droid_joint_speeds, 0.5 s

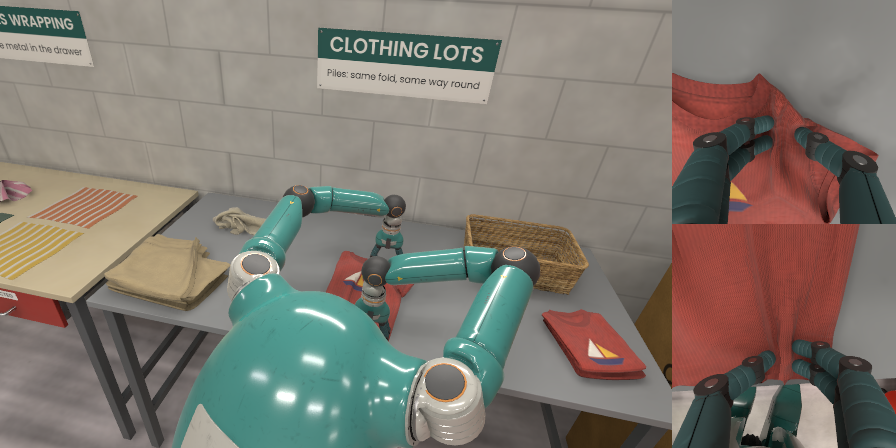R joints 131 32 -90 122 -83 72 2, 307 45 18, 0 0 -100, 41 -91 0, 16, tips 0 -17 145, 12 16 146, -12 16 146. L joints 117 56 -87 76 -81 82 -21, 617 184 18, 0 1 -100, 41 -91 0, 21, tips 0 20 145, 12 -18 146, -12 -19 146. Torso joints 358. Base. Camera -343 -314 828, 68 51 -52, 62 -78 4

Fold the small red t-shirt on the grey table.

[0.00, 0.00, 0.00, 0.01, -0.01, 0.00, 0.00, 1.00, 0.000, 0.013, 0.000, 0.000, -0.010, 0.000, 0.000, -0.013, 0.000, 0.00, 0.00, 0.00, 0.00, 0.00, 0.00, 0.00, 0.93, 0.000, -0.011, 0.000, 0.000, 0.010, 0.000, 0.000, 0.010, 0.000, 0.000, 0.000, 0.000, 0.000]
